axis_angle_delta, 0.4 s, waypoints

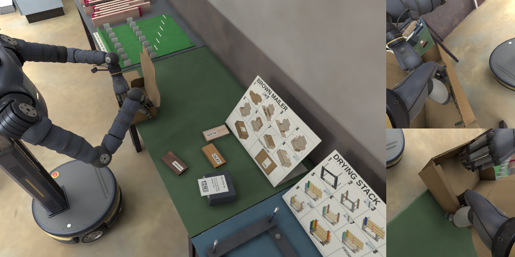R 557 -108 825, 37 -30 -88, -2 94 -33, 4, tips 16 42 123, 19 62 124, 3 59 124, -13 59 122, -27 60 109. L 465 68 831, 0 0 -100, 13 99 0, 37, tips 14 -21 125, 21 -72 126, 4 -73 125, -12 -73 122, -27 -75 109. Base. Camera 301 -1047 1933, 29 54 -79, 88 -48 0

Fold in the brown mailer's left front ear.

right position: 0.9 -1.1 0.3; rotation: -0.08 -0.33 0.94 9.7; gripper: 0.0; thumb: 0.4 3.2 -1.9; index: 0.1 -1.8 -0.7; middle: 0.1 -0.9 -0.4; ring: 0.0 0.0 0.0; little: -0.1 0.0 0.0
left position: -1.8 -2.9 -0.1; rotation: -0.03 0.01 1.00 9.4; gripper: 3.6; thumb: 0.1 -0.1 0.0; little: 0.0 0.0 0.0
base: 0.0 0.0 0.0
